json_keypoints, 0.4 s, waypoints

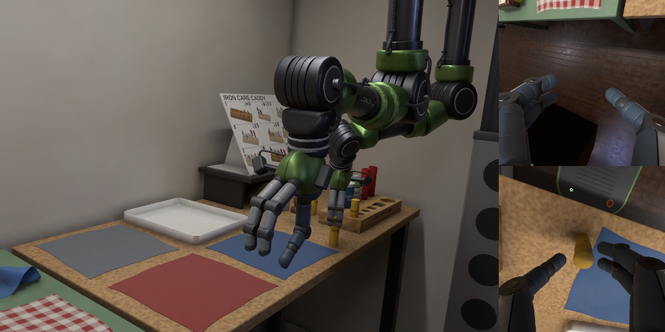R 267 -28 880, 0 0 -100, -38 92 0, 39, tips 0 -29 145, 12 28 146, -12 27 147. L 93 553 1002, 2 52 -86, -3 -86 -52, 60, tips 0 39 145, 12 -38 146, -12 -38 146. Base. Camera -210 1039 1226, 58 -79 -19, -80 -60 6
{"right": {"points": [267.1, -27.3, 1000.0, 278.2, -54.9, 880.0, 255.6, -0.2, 880.0], "thumb": [0.0, -28.8, 145.1], "index": [11.5, 27.5, 146.5], "middle": [-11.5, 27.3, 146.5]}, "left": {"points": [91.0, 491.0, 1104.9, 92.1, 518.6, 981.4, 94.6, 587.3, 1022.9], "thumb": [0.0, 39.3, 145.0], "index": [11.5, -38.1, 146.5], "middle": [-11.5, -38.1, 146.5]}, "base": [0.0, 0.0, 0.000]}

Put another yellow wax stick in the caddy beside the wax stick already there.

{"right": {"points": [266.8, -27.9, 996.5, 276.4, -51.5, 876.5, 256.9, -4.4, 876.6], "thumb": [0.0, -24.8, 145.1], "index": [11.5, 22.5, 146.5], "middle": [-11.5, 22.3, 146.5]}, "left": {"points": [91.0, 491.0, 1104.8, 92.1, 518.4, 981.2, 94.5, 587.5, 1023.0], "thumb": [0.0, 39.5, 145.0], "index": [11.5, -37.9, 146.5], "middle": [-11.5, -37.9, 146.5]}}
